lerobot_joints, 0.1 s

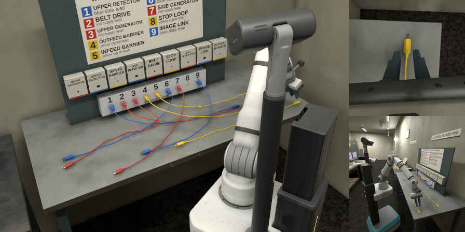R joints 81 33 98 -32 27 55, 112 -651 62, -17 -47 -87, -94 33 0, 21. Torso joints 428. Base. Camera -336 871 936, 52 -66 -54, -81 -59 -6
{"j1.pos": 80.7, "j2.pos": 32.5, "j3.pos": 97.6, "j4.pos": -32.3, "j5.pos": 27.0, "j6.pos": 54.7, "grip.pos": 19, "t1.pos": 427.9, "forward.pos": 0.0, "left.pos": 0.0, "turn_left.pos": 0.0}

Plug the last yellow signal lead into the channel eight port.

{"j1.pos": 80.3, "j2.pos": 35.8, "j3.pos": 95.4, "j4.pos": -36.3, "j5.pos": 28.4, "j6.pos": 63.4, "grip.pos": 19, "t1.pos": 427.9, "forward.pos": -0.1, "left.pos": 0.0, "turn_left.pos": 0.0}
